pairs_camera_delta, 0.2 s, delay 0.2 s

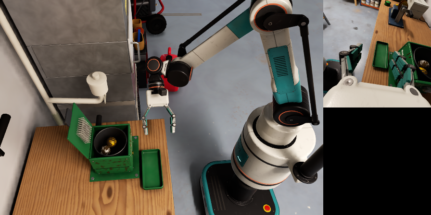R -9 90 974, 7 100 -6, -100 6 -5, 90. Camera 968, 0 -62 -78

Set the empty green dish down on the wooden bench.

done
